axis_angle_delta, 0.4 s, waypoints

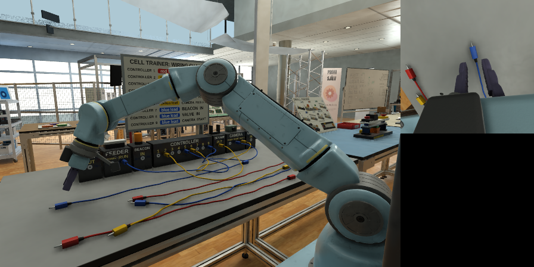R 547 478 66, 5 45 -89, 99 -11 0, 25. Base. Camera -112 507 293, 81 -56 -17, -57 -82 -1

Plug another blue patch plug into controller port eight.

position: -0.2 1.0 -1.4; rotation: 0.04 0.05 1.00 4.3
